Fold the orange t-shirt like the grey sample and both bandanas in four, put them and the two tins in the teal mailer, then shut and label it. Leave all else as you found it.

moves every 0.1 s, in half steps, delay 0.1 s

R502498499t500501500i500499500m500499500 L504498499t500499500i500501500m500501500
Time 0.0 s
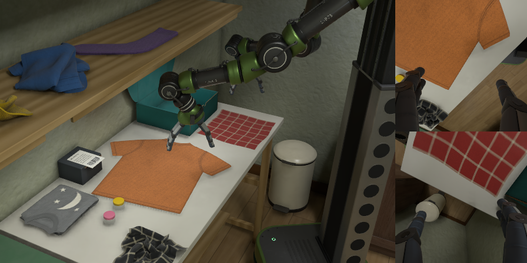C529 R561733766500600500401500486126t500425646i512574647m488574647e609654712 L498714607500600500599500514126t500575645i512426647m488426647e561625602

R499500498506506504500t500503501i500498501m500498501 L509506501503506503500t500497501i500502501m500502501
R494504496513514512500t500507503i500495502m500495502 L520520503507516508500t500493503i500505502m500505502
R489506494520522518500t500503501i500498501m500498501 L528532506511526511500t500497501i500502501m500502501
R484506493523526521500t500508503i500494502m500494502 L533538508513532512500t500492502i500507502m500507502
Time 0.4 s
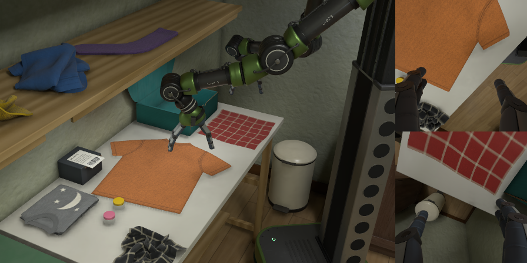C529 R560733766498600503401498489126t500428647i512572648m488572648e610654711 L499715608499600501599501510126t500572647i512428647m488428647e563627602

R484506493523528521500t500498499i500502499m500502499 L532538511513534512500t500502499i500499499m500499499
R483504494521530522500t500506501i500495501m500495501 L533536513511534513500t500494501i500505501m500505501
R483502494520532522500t500497497i500501498m500501498 L532532515511534513500t500502498i500499498m500499498
R483498494520532522500t500499497i500499498m500499498 L532530515511536513500t500498500i500502500m500502500
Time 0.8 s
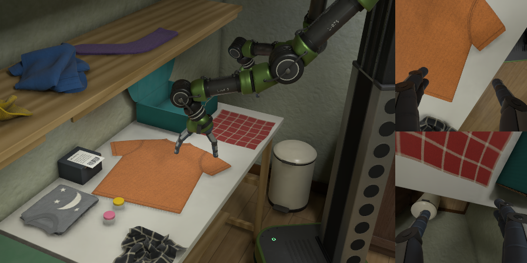C529 R557735765487597518401486506117t500433648i512568649m488568649e614654708 L504722610492599510599509490117t500567648i512432648m488432648e571634602

R483494494520532522500t500499498i500500498m500500498 L534526515511536513500t500491502i500507502m500507502
R486492493518534523500t500502500i500499500m500499500 L534522516511536511500t500501500i500499500m500499500
R487490494518534523500t500511503i500492502m500492502 L534518516511538511500t500496501i500503501m500503501
R491490493515536522500t500503501i500497501m500497501 L534514516509538512500t500504497i500498498m500498498
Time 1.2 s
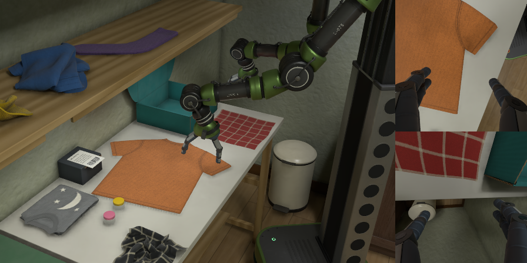C529 R554734765479592532407472522117t500433646i512567647m488567647e618654706 L509726613488598519594517471112t500564648i512435649m488435649e580640602

R491486493515536522500t500508501i500493501m500493501 L534512516509538512500
R490484491513536523500t500498499i500501499m500501499 L535510518508538510500t500502498i500500498m500500498
R492482490511536523500t500505500i500496500m500496500 L537508518508540510500t500498499i500502499m500502499
R494482491510538524500t500498498i500500498m500500498 L535504518506540510500t500498500i500501500m500501500
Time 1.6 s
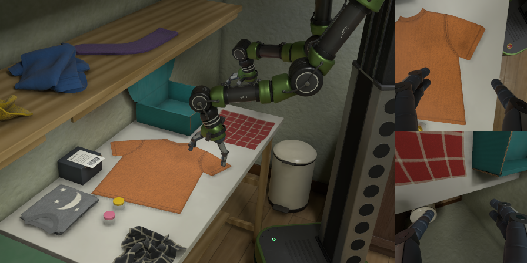C529 R552732764476586544417458538106t500439647i512562648m488562648e622654704 L514728616488596526584524452113t500566646i512435647m488435647e588645603

R496480491510538524500t500501500i500499500m500499500 L535502518506540509500t500492501i500505501m500505501
R498480490509540522500t500510501i500492501m500492501 L535500518506540509500t500497500i500503500m500503500
R497478488507540523500t500501500i500499500m500499500 L537498518506540509500t500498499i500503499m500503499
R499478486504540522500t500507500i500493500m500493500 L534494516504542509500t500498500i500501500m500501500
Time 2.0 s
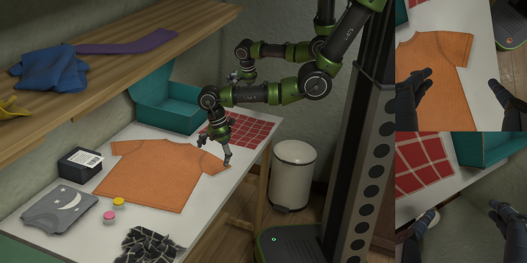C529 R551728763476580554434445552095t500445647i512557648m488557648e626653702 L520729620489594532569530435103t500560646i512439647m488439647e595648603

R500478485503540523500t500496499i500502499m500502499 L534492516504542509500t500490501i500507501m500507501
R502476484503540523500t500505500i500496500m500496500 L534490516503542507500t500498500i500503500m500503500
R502476484503540523500t500496499i500502499m500502499 L534488516501542508500t500497500i500503500m500503500
R503476481500542522500t500503500i500497500m500497500 L534486516501542508500t500490500i500508500m500508500
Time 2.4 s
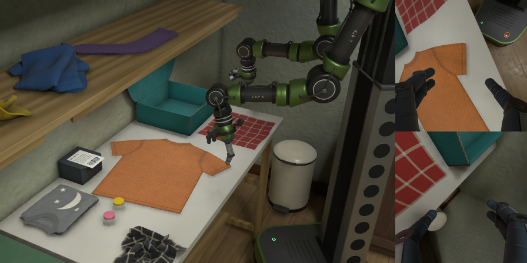C529 R550725760479577561455437564092t500446647i512555647m488555647e629652701 L525728623493593536550534421094t500555646i512444647m488444647e603650603

R503474480498542522500t500498498i500500499m500500499 L533482517501542508500t500500499i500499500m500499500
R504474477495542521500t500504500i500496500m500496500 L532482515501542508500t500494500i500505500m500505500
R505474474495542521500t500500499i500499499m500499499 L531480513498542507500t500504499i500500499m500500499
R505474474493542520500t500506500i500495500m500495500 L531478513498544507500t500501499i500498499m500498499
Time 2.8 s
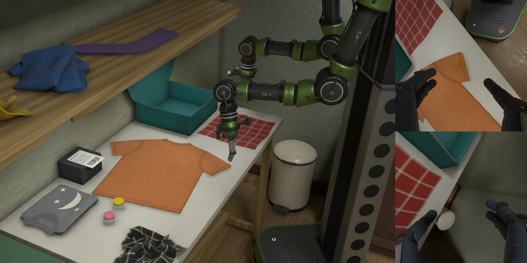C529 R551721757486575564480434572089t500447646i512553647m488553647e633652700 L531725626498593537528536411086t500550646i512448647m488448647e609652603

R504476473493542520500t500510500i500492500m500492500 L529476514497544508500i500500499m500500499
R503474471491542521500t500501500i500499500m500499500 L529474514497544508500t500499500
R505474468488542520500i500501500m500501500 L529472512497542508500t500497500i500502500m500502500
R504474466487540520500t500498500i500501500m500501500 L526470511497542508500t500492501i500505501m500505501
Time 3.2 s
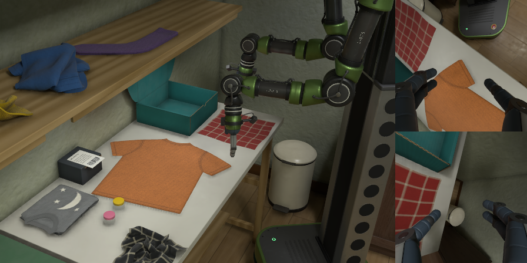C529 R552717753493577564506437577080t500452646i512548647m488548647e636651700 L535721628503594535503535406087t500552645i512448646m488448646e615653603

R503474464486540519500 L526470511495542509500t500497500i500503500m500503500
R504474462486540519500t500500499 L524468512495544509500t500493500i500506500m500506500
R503472458483540517500t500502500i500498500m500498500 L524466512492544507500t500499500i500501500m500501500
R502470456481540518500t500508500i500493500m500493500 L522464511492544507500t500501500i500501500m500501500
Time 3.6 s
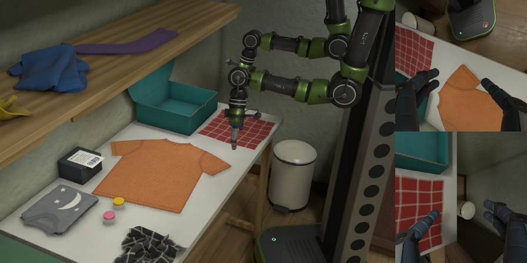C529 R552712746499581558530445578081t500450645i512549647m488549647e639650699 L539716630507595531479532408075t500545645i512453647m488453647e620654602

R499468455479540517500t500504500i500497500m500497500 L520462512492542507500t500502500i500502500m500502500
R500468452479540517500t500511499i500492500m500492500 L520462512492542507500t500499500i500501500m500501500
R500466451478538515500t500499500i500499500m500499500 L518458512491542510500t500497500i500501500m500501500
R499470453479534513500t500498500 L517456510489542511500t500492500i500505500m500505500
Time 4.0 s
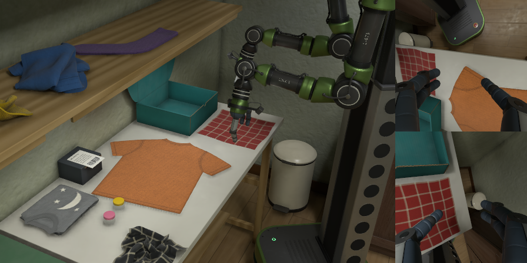C529 R552708739503588548553458574067t500459645i512543647m488543647e642649700 L542710632510596524455526414075t500546646i512454647m488454647e624654601

R498478468484524508500 L514464507492534507500t500497500i500503500m500503500
R500488483491512506500 L509478505495520504500t500502500i500501500m500501500
hold
hold
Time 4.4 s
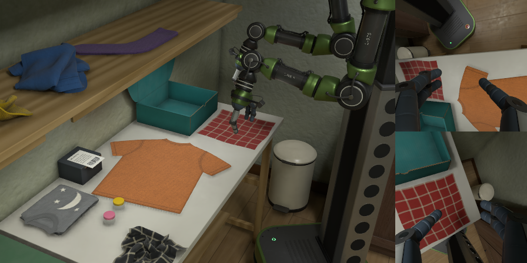C529 R552704733504591540564467569071t500455645i512543647m488543647e644649700 L544705633510598518440520423069t500543646i512456647m488456647e627654600

hold
hold
hold
hold
R504498500 L504498499
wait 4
